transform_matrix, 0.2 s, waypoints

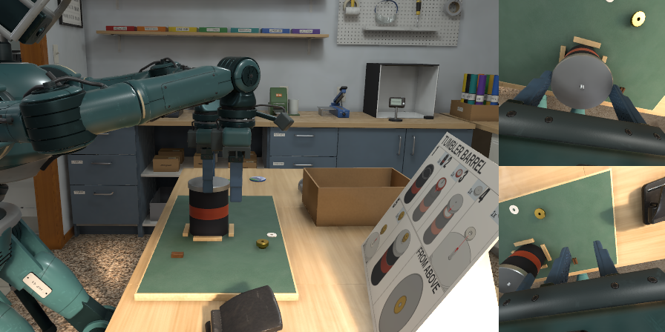R 544 -243 167, -1 0 -100, 0 -100 0, 38. L 483 -57 135, 0 -1 -100, 1 -100 1, 93. Base. Camera 548 -1036 408, 2 97 -24, 100 -2 1
right matrix: 1.000 -0.002 -0.008 0.544 -0.002 -1.000 -0.003 -0.243 -0.008 0.003 -1.000 0.167; gripper: 0.038
left matrix: 1.000 0.012 0.000 0.483 0.012 -1.000 -0.006 -0.057 0.000 0.006 -1.000 0.135; gripper: 0.093
base: 0.000 0.000 0.000

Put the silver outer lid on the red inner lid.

right matrix: 1.000 -0.001 -0.008 0.544 -0.001 -1.000 -0.002 -0.243 -0.008 0.002 -1.000 0.167
left matrix: 1.000 0.012 0.001 0.483 0.012 -1.000 -0.006 -0.057 0.001 0.006 -1.000 0.128; gripper: 0.089
